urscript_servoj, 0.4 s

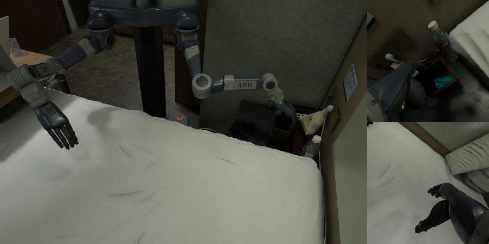R joints 35 85 -52 50 82 -85 -37, 649 -252 825, 0 0 -100, 67 74 0, 96, tips 15 -10 124, 21 103 125, 4 104 125, -13 103 122, -28 102 103. L joints 17 69 77 70 -54 -59 -19, 427 672 652, 0 0 -100, -39 -92 0, 73, tips 15 -4 124, 24 -92 125, 6 -92 125, -10 -42 56, -22 -42 51. Torso joints 321. Base. Camera 1294 149 1481, -73 3 -68, 3 100 1
servoj([0.6074, 1.4767, -0.8998, 0.8693, 1.4384, -1.4883, -0.6476]) # right
rq_move(0) # right
set_thumb([0.015, -0.010, 0.124]) # right
set_index([0.021, 0.103, 0.125]) # right
set_middle([0.004, 0.104, 0.125]) # right
set_ring([-0.013, 0.103, 0.122]) # right
set_little([-0.028, 0.102, 0.103]) # right
servoj([0.3006, 1.2075, 1.3471, 1.2173, -0.9512, -1.0265, -0.3362]) # left
rq_move(62) # left
set_thumb([0.015, -0.004, 0.124]) # left
set_index([0.024, -0.092, 0.125]) # left
set_middle([0.006, -0.092, 0.125]) # left
set_ring([-0.010, -0.042, 0.056]) # left
set_little([-0.022, -0.042, 0.051]) # left
set_torso([0.321])
set_base([0.000, 0.000, 0.0000])

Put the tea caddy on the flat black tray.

set_thumb([0.015, -0.010, 0.123]) # right
set_middle([0.004, 0.103, 0.126]) # right
set_ring([-0.013, 0.104, 0.122]) # right
set_little([-0.028, 0.103, 0.103]) # right
servoj([0.3271, 1.1649, 1.3558, 1.1537, -0.9268, -0.9695, -0.3141]) # left
rq_move(102) # left
set_thumb([0.016, -0.022, 0.124]) # left
set_index([0.024, -0.083, 0.126]) # left
set_middle([0.006, -0.083, 0.125]) # left
set_ring([-0.011, -0.043, 0.056]) # left
set_little([-0.021, -0.041, 0.052]) # left
set_base([0.000, 0.000, 0.0001])
